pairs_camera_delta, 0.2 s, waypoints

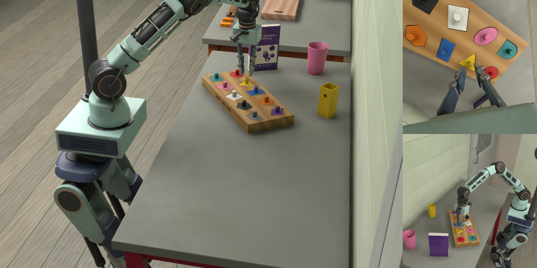R 174 -249 2238, 3 81 58, -92 -21 34, 26. Base. Camera 1949, 1 -86 -52

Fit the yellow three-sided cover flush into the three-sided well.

position x=-12 y=-36 z=-33 rotation rx=-1.1 ry=+2.4 rz=+2.4 grip=+40 | base forward=+0 left=+0 turn_left=+0.0
